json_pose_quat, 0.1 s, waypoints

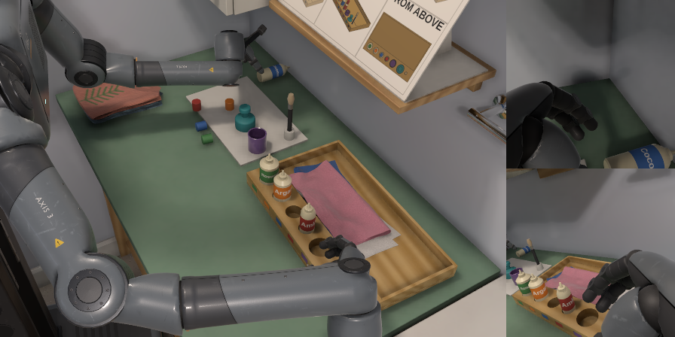R 527 -362 178, -32 70 -64, 87 48 8, 50, tips 16 14 124, 27 80 124, 6 80 125, -16 80 121. L 630 417 77, 56 14 -82, 24 -97 -1, 60, tips 17 -9 124, 27 -85 125, 6 -85 125, -13 -40 67. Camera 261 -930 991, 19 70 -69, 96 -27 -1
{"right": {"position": [0.527, -0.362, 0.178], "rotation": [0.345, -0.445, -0.788, -0.248], "gripper": 0.050, "thumb": [0.016, 0.014, 0.124], "index": [0.027, 0.080, 0.124], "middle": [0.006, 0.080, 0.125], "ring": [-0.016, 0.080, 0.121]}, "left": {"position": [0.630, 0.417, 0.077], "rotation": [0.040, -0.947, -0.113, -0.298], "gripper": 0.060, "thumb": [0.017, -0.009, 0.124], "index": [0.027, -0.085, 0.125], "middle": [0.006, -0.085, 0.125], "ring": [-0.013, -0.040, 0.067]}}

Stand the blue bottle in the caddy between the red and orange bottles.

{"right": {"position": [0.528, -0.362, 0.177], "rotation": [0.342, -0.445, -0.789, -0.249], "index": [0.026, 0.080, 0.124], "ring": [-0.015, 0.080, 0.121]}, "left": {"position": [0.633, 0.418, 0.072], "rotation": [0.040, -0.948, -0.106, -0.299]}}
